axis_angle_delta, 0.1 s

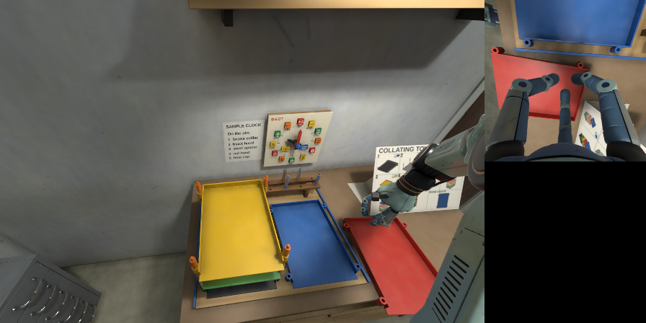R 350 -286 159, 2 21 -98, 90 -43 -8, 23, tips 0 -20 146, 17 10 147, -17 9 146. Base. Head -8 40. Camera 58 199 710, 75 -10 -65, -13 -99 0

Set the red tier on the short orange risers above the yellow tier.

position: -2.2 -4.6 -2.2; rotation: 0.40 0.15 -0.90 2.6; thumb: 0.0 0.0 0.0; index: 0.0 0.0 0.0; middle: 0.0 0.0 0.0
base: 0.0 0.0 0.0
